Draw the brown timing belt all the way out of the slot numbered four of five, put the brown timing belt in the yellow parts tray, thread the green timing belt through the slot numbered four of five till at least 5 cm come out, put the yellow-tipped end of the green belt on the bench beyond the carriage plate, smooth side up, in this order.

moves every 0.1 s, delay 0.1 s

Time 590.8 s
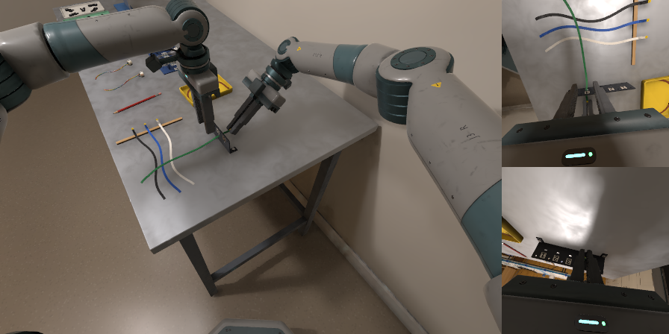C552 R490637394436570469556515419006e571564342 L473622384500600500447500585038e400556340

R507495501543462520500 L489474492
R507494501545461520500 L492482494
R507494501546461520500 L496490496
R507494501546462519500
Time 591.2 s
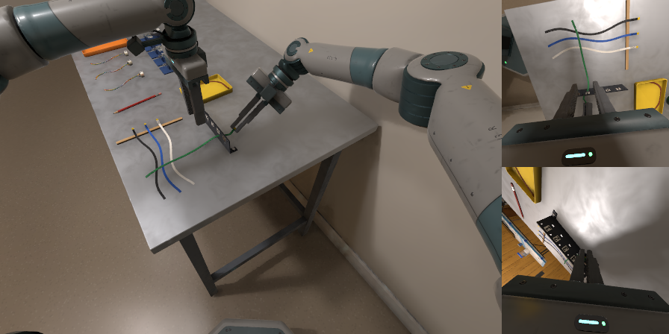C552 R493635395432569475573560467006e581565341 L469613382500600500447500585038e396552338

R507495501546462519500
R507495502546461519500e513517493
R507496501547461520500
R507497502547462520500
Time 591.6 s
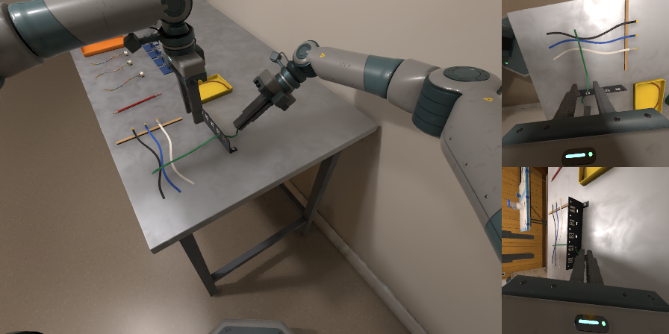C552 R495633396427565481553572545006e590572338 L469612382500600500447500585038e396551338

R506498501547462521500
R507497501547463521500
R507497501547465523500
R507497501546467524500
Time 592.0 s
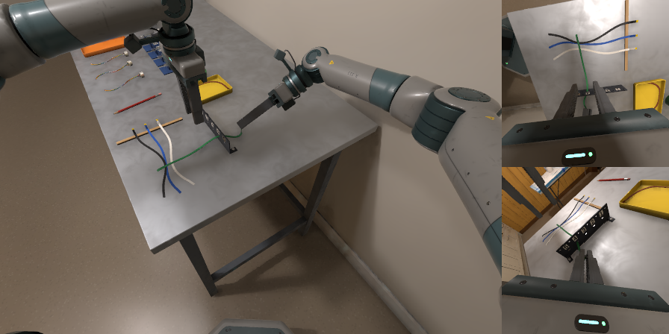C552 R493631392421558480505539592006e590580332 L465611376500600500446500584038e393550332

R508499502538474523500
R509500502528481522500
R511502503515490520500
R511503503506495517500
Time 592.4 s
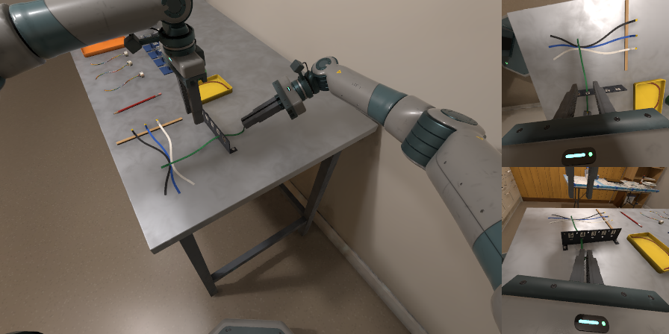C552 R496631393414546478474498596006e588587330 L465611376500600500446500584038e393550332

R509503502500499513500
R507502501499500509500
R504500499499500505500
R502499499
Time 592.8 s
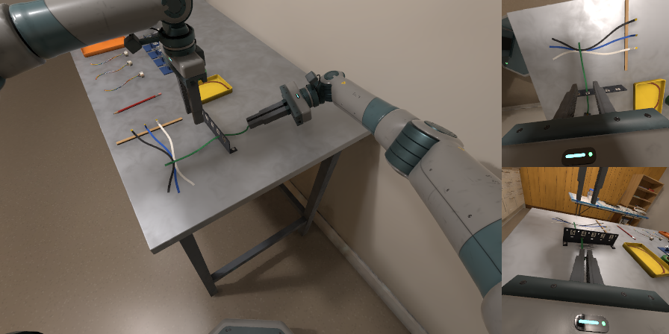C552 R499633394408530476471489595006e582593329 L465611376500600500446500584038e393550332

R501499498500500501500
R500499498
hold
hold
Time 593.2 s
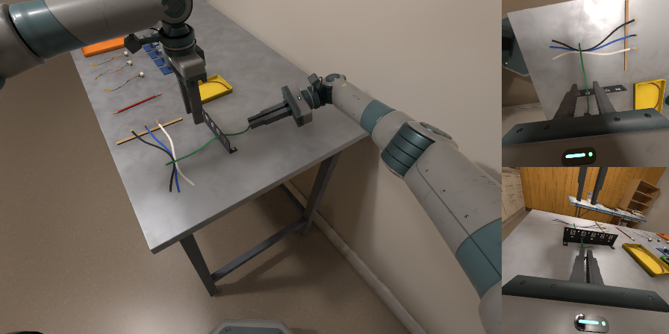C552 R500633394407529476471488595006e581593330 L465611376500600500446500584038e393550332

hold
hold
R501498498
hold
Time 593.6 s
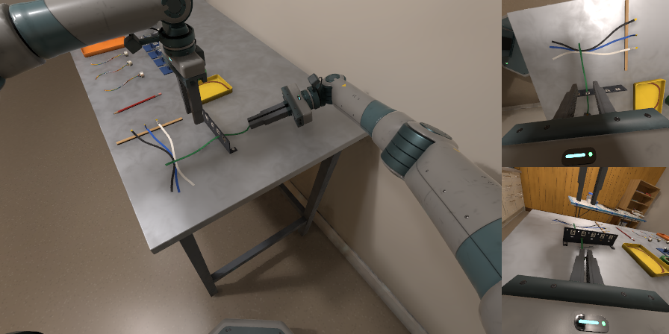C552 R500633394407529476471488595006e581593330 L465611376500600500446500584038e393550332

hold
L500499498
hold
hold
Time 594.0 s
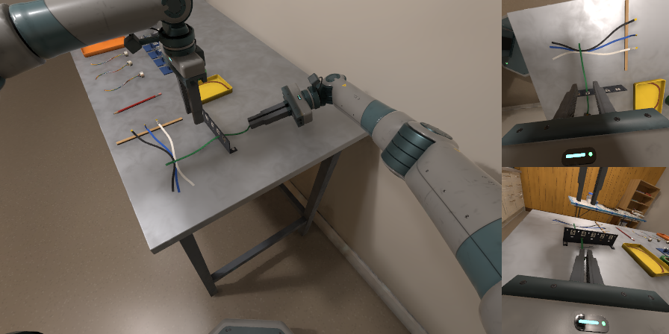C552 R500633394407529476471488595006e581593330 L465611376500600500446500584038e393550332

hold
hold
hold
hold
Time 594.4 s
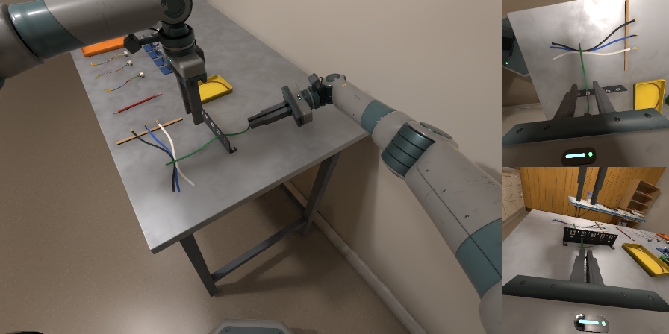C552 R500633394407529476471488595006e581593330 L465611376500600500446500584038e393550332

hold
hold
hold
R500498498500500500520
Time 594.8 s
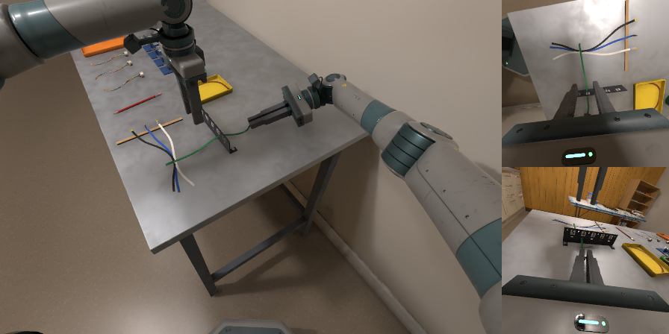C552 R500633394407529476471488595006e581593330 L465611376500600500446500584038e393550332

hold
hold
hold
hold
hold
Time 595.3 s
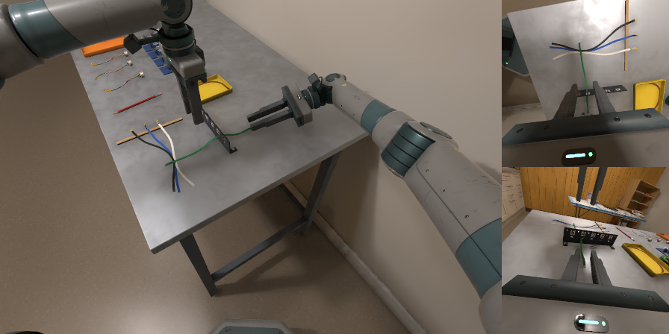C552 R500633394407529476471489595026e581593330 L465611376500600500446500584038e393550332

R501497498500500500503
R501494498
R502487498500500500509
R501475498
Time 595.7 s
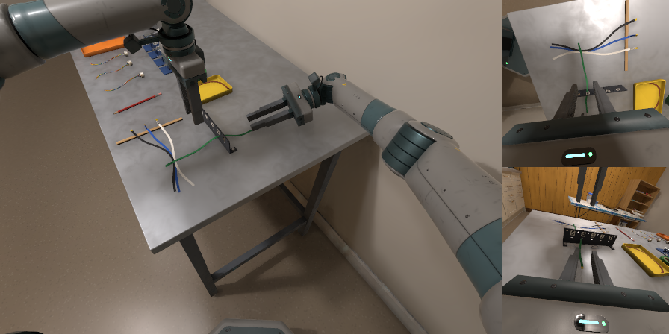C552 R500632394407529476471489595038e581593330 L465611376500600500446500584038e393550332

R501464498
R501456498
R500454498
R500461498
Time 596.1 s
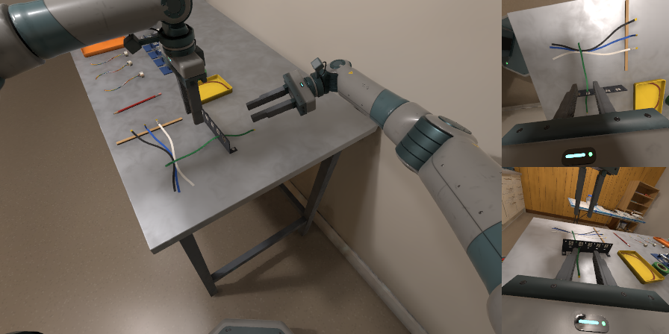C552 R500620395408529476471489595038e587589330 L465611376500600500446500584038e393550332

R499473497500500500503
R500485498
hold
hold
